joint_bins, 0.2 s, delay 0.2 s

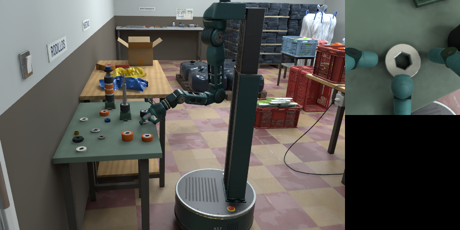R joints -35 -15 118 -15 -42 153, 432 128 -1, 61 -21 -77, -55 -81 -21, 59, tips 0 -44 144, 41 24 152, 19 -11 99. Torso joints 599. Base. Camera 214 1639 636, 5 -93 -36, -100 -6 2

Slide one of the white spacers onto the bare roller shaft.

128 128 128 128 128 128 78 128 133 127 125 126 128 128 128 128 128 128 128 128
